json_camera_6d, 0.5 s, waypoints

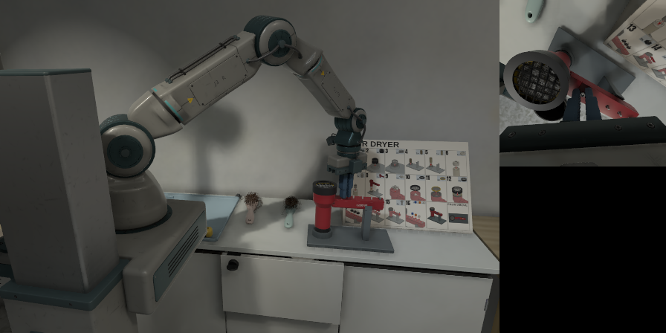R 287 80 1050, 2 95 31, 90 -15 41, 8. Base. Camera 557, -2 -95 -31
{"arm": {"position": [0.287, 0.080, 1.050], "rotation": [-0.437, -0.270, 0.858, 0.899, -0.154, 0.410], "gripper": 0.008}, "base": [0.000, 0.000, 0.000]}

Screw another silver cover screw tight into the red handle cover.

{"arm": {"position": [0.286, 0.081, 1.050], "rotation": [0.639, -0.253, 0.726, 0.769, 0.184, -0.612], "gripper": 0.000}, "base": [0.000, 0.000, 0.000]}
